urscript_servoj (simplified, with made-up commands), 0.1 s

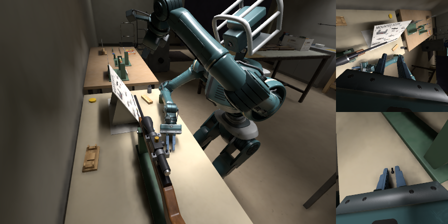R joints 45 28 -76 114 -134 49 6, 371 80 15, 21 72 -67, 96 -28 0, 18. L joints 116 26 -73 76 -56 79 34, 474 -5 476, 12 -70 -71, -51 -65 56, 30. Torso joints 333. Base. Camera 622 625 629, -31 -77 -55, -94 33 7
right: servoj([0.7767, 0.4927, -1.3186, 1.9948, -2.3468, 0.8519, 0.1079])
right: rq_move(213)
left: servoj([2.0283, 0.4526, -1.2807, 1.3301, -0.9718, 1.3780, 0.5946])
left: rq_move(186)
set_torso([0.333])
set_base([0.000, 0.000, 0.0000])

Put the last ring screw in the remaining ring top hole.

right: servoj([0.7762, 0.4901, -1.3195, 1.9909, -2.3491, 0.8509, 0.1078])
right: rq_move(250)
left: servoj([2.0277, 0.4531, -1.2805, 1.3294, -0.9714, 1.3785, 0.5938])
set_base([0.000, 0.000, 0.0001])
